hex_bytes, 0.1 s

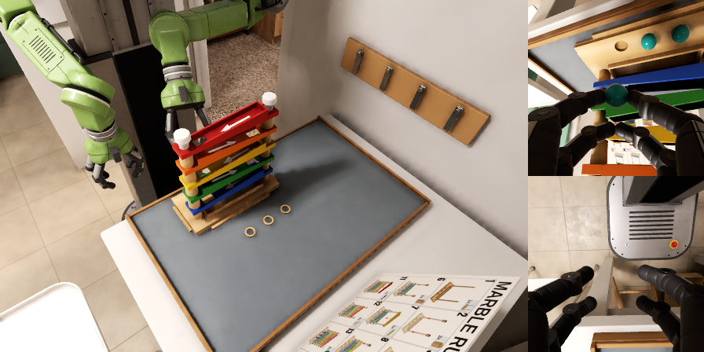R -323 641 533, -6 100 7, 78 0 62, 44, tips 18 -30 147, 18 30 147, -18 30 147, -18 -30 147. L -129 535 527, 21 77 -61, 95 0 32, 20, tips 19 18 146, 18 -18 146, -18 -7 142, -18 6 142. Base. Camera 1446, 4 76 65, 100 -6 0

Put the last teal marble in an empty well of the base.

800800800800800800A6C80080080080080080080080080080080080086A80E8CE7BD7FA78CF68800800800800800800800800800800800800800800800
